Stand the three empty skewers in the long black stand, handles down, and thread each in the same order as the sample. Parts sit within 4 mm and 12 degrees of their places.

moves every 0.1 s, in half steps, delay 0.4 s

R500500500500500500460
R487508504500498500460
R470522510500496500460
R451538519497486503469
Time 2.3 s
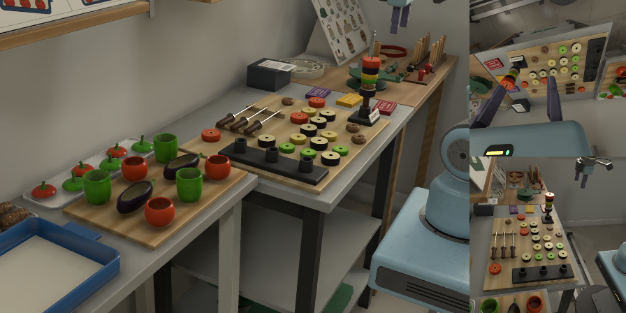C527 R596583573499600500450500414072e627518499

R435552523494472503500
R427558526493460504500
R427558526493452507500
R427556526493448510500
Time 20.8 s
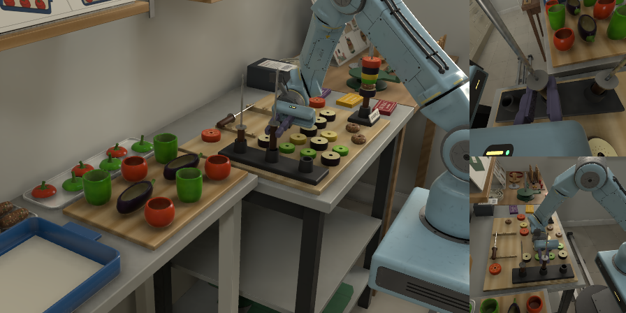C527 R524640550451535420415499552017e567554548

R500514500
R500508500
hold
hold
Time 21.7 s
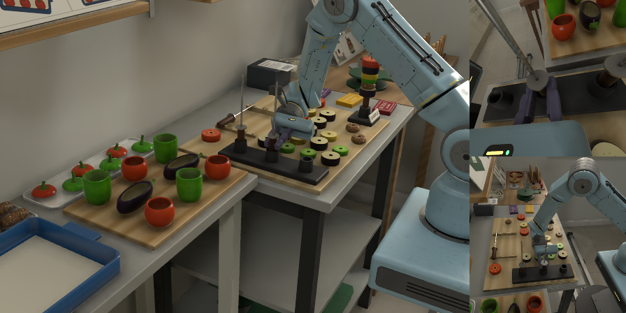C527 R524647551451535420415499552017e564559552

hold
R507492524
R512484548501498501500
R506480568517492514500
R495482571533484529500
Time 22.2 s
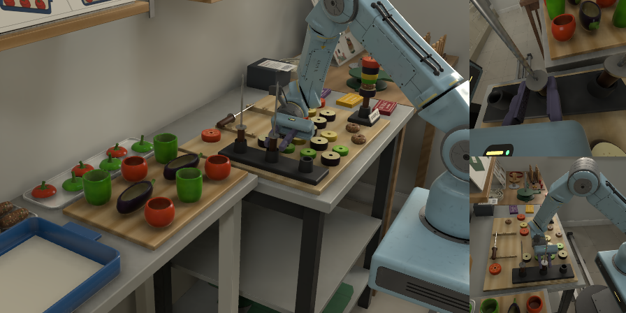C527 R524647551451535420415499552029e564559552

R491486561543476539500
R488490547549470542500e513494504
R486492537551466545500e508492500
R486494537551462545500
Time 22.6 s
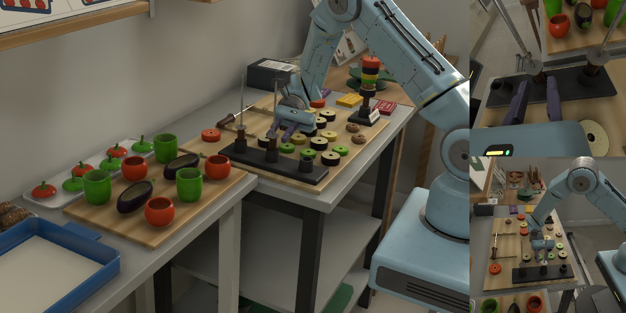C527 R525644561452538421413489548029e569559556

R486494537549462542500
R483496534550460540500
R483496534549456539500
R483498534547454538500
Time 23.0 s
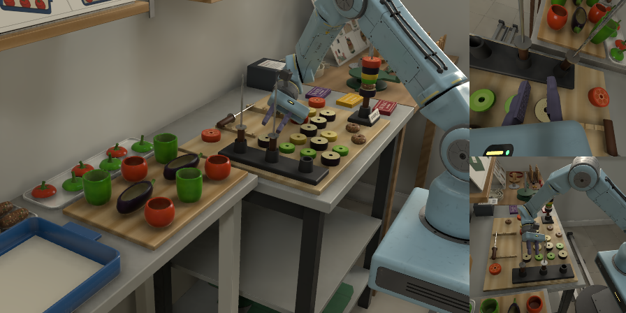C527 R523642571455551426416448515029e572558558

R483500534546452536500
R483500534544452535500
R483500534543450533500
R483500534541446532500
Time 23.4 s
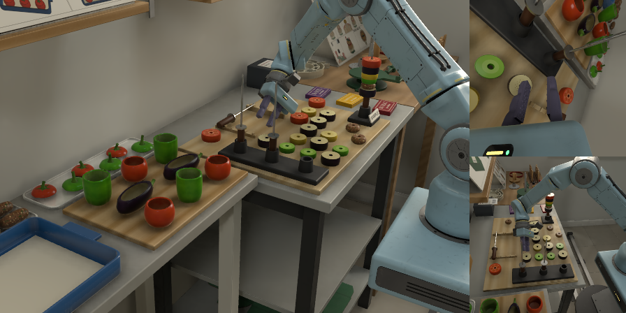C527 R519640579460564434438428468029e574557559

R483500537541444529500
R485502538540444528500
R485502536538442526500e492512506
R485502538538438524500
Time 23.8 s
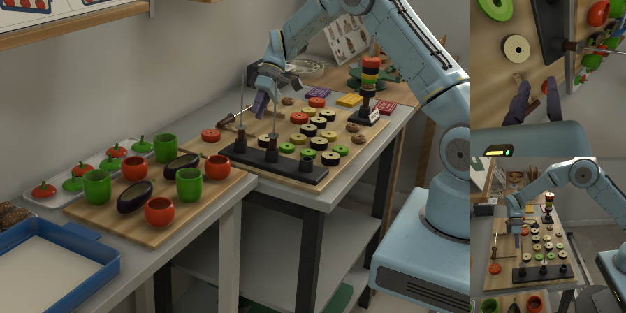C527 R516640587466575443478434428029e575559561

R482504538537438522500
R482506541536436521500
R482506541536436518500
R481510540533438515500
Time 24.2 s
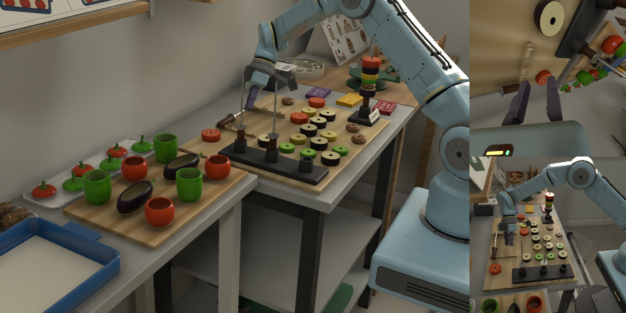C527 R512641595472584453526460412029e574562563

R476520541526446511500
R472528540518460507500
R476530524510480504500
R486526506
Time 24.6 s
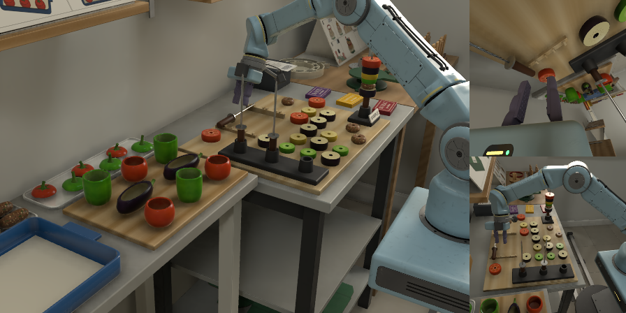C527 R508642604479591465570489429029e572568566

R494516500500500500500
hold
hold
hold
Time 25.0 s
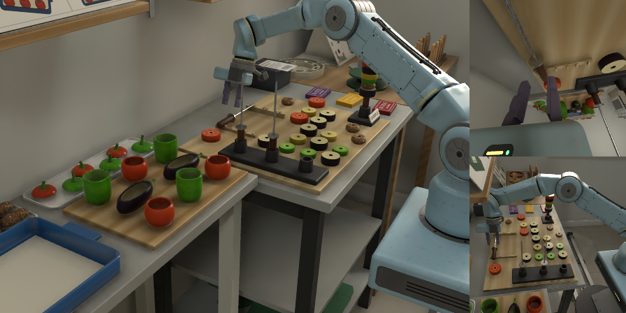C527 R503648610483594471585500447029e568577569

hold
R499520493
R494538486499500501500
R491542486
R493534490
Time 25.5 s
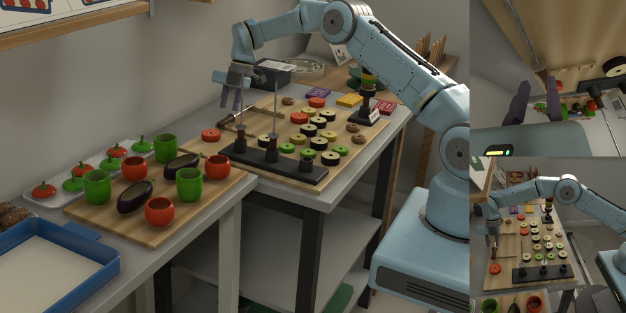C527 R503649610483594471585500447029e567577569

R493522496
R493510499
hold
hold
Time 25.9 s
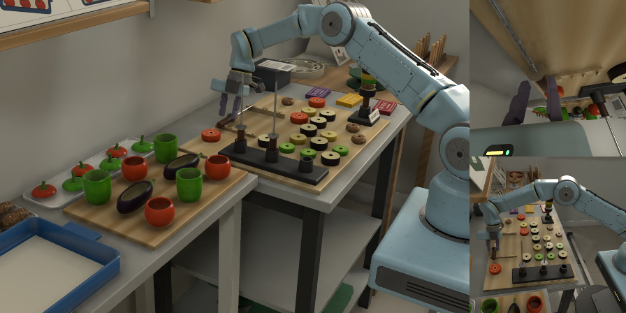C527 R502655608482594470585500447029e567579570

R499500501500500500471
hold
hold
hold
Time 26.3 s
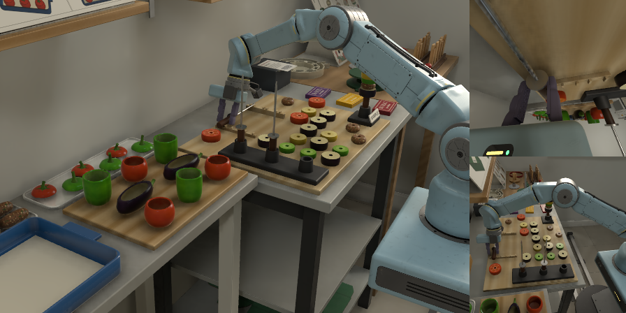C527 R501658607482594471585500447029e566581570

hold
hold
R504474496
R510448490500504500500
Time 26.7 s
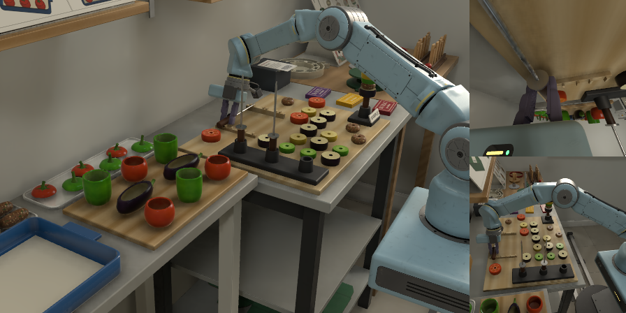C527 R500658608482594471585500447017e565581570

R522432471491522497500
R533434454482540493500
R539448449473554488500
R536466449467564485500
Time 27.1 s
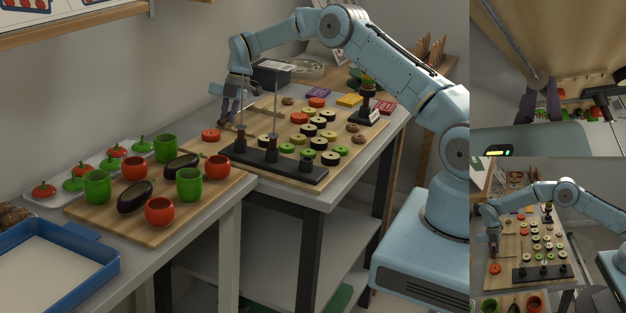C527 R501653606482594471585500447017e567577569

R535480450464566482500e518456476
R536482449462566479500
R533486452462562476500
R535488453460560475500
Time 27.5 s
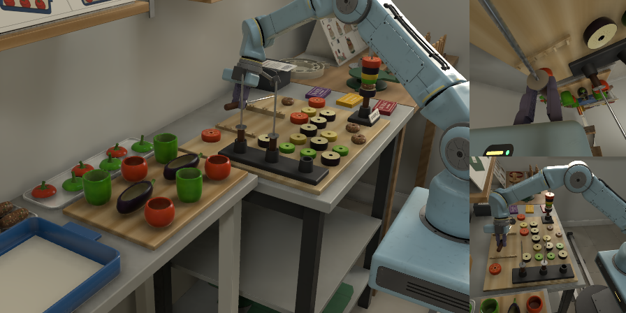C527 R509642596476589462558482421017e574562564

R535488453459560474500
R535488453459558471500
R535490453457556469500
R533490454456554468500
